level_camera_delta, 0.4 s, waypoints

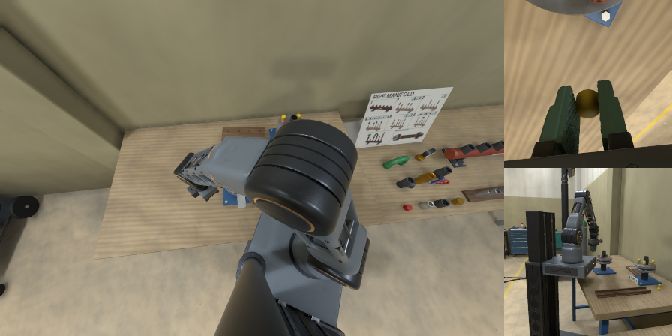R -161 599 184, -1 100 0, 66 0 -75, 20. Base. Head 22 65. Camera 1589, 0 91 42, 100 0 0

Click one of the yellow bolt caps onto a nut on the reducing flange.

R571484533500496499480 B500500500
